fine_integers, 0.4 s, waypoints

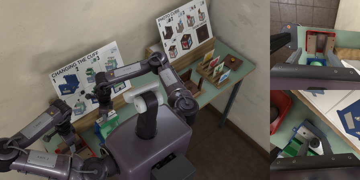R 489 -77 140, 0 0 -100, 75 -67 0, 39. L 377 198 261, 0 0 -100, 100 5 0, 80. Base. Camera -400 411 1572, 50 -39 -77, -59 -80 2
48907,-7719,14002,-28660,-12835,-34,3873,37743,19810,26129,-21688,-22728,25,7995,0,0,0

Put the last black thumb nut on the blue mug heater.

48936,-7731,14551,-28669,-12747,-45,3873,37729,19802,26138,-21686,-22725,14,7995,7,-7,0
